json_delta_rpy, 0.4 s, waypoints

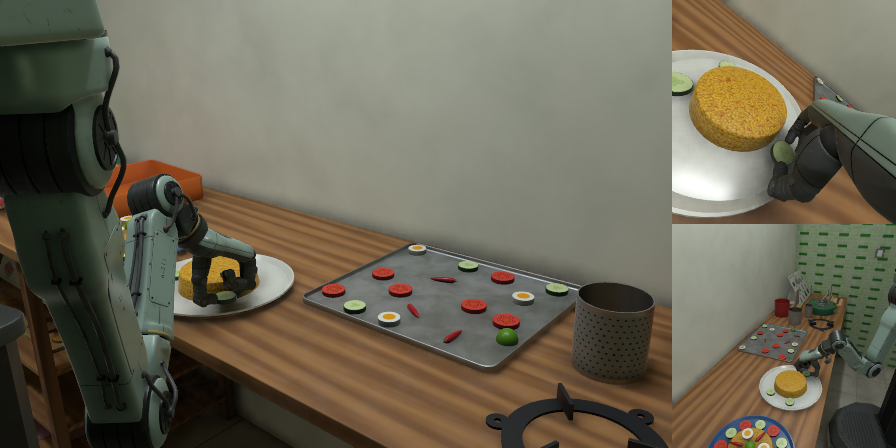R 511 152 20, 0 0 -100, 94 -33 0, 20, tips 22 28 129, 23 82 130, 8 53 85, -13 49 75. Base. Camera -354 -586 547, 82 47 -33, 49 -87 -4

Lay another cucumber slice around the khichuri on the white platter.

{"arm": {"position": {"x": 1.7, "y": 1.6, "z": 32.1}, "rotation": {"roll": -3.8, "pitch": 1.2, "yaw": 23.8}, "grip": 0.16, "thumb": {"thumb_x": 0.0, "thumb_y": 0.8, "thumb_z": -0.5}, "index": {"index_x": 0.0, "index_y": -1.9, "index_z": -0.5}, "middle": {"middle_x": 0.0, "middle_y": -0.1, "middle_z": 0.4}, "ring": {"ring_x": 0.0, "ring_y": 0.2, "ring_z": 0.5}}, "base": {"forward": 0.2, "left": 0.0, "turn_left": 0.0}}
